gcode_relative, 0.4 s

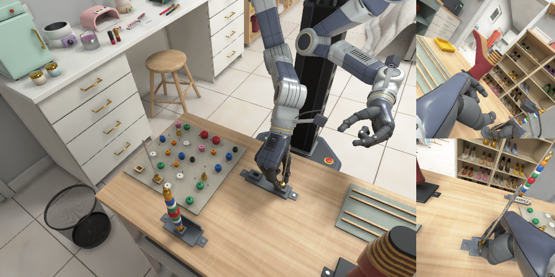R 563 122 37, 8 33 -94, 96 -27 -2, 5, tips 15 32 124, 16 58 126, 7 45 63, -10 43 56, -22 42 51. L 445 235 172, 78 -60 -18, -61 -79 0, 21, tips 15 -21 125, 15 -72 125, 6 -44 74, -10 -40 66, -22 -39 60. Base. Camera 992 237 652, -55 -45 -71, -55 83 -9

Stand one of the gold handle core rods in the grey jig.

T1 G91 G1 X0.0 Y0.0 Z0.0 A0.0 B0.0 C0.0 S6.4
T1 M100 (thumb) -1.1 -6.6 1.2
T1 M100 (index) -0.7 8.1 2.0
T1 M100 (middle) 0.0 1.1 -0.7
T1 M100 (ring) 0.1 0.1 -1.5
T1 M100 (little) 0.0 -0.1 0.5
T2 G91 G1 X0.0 Y0.0 Z0.0 A0.0 B0.0 C0.0 S21.5
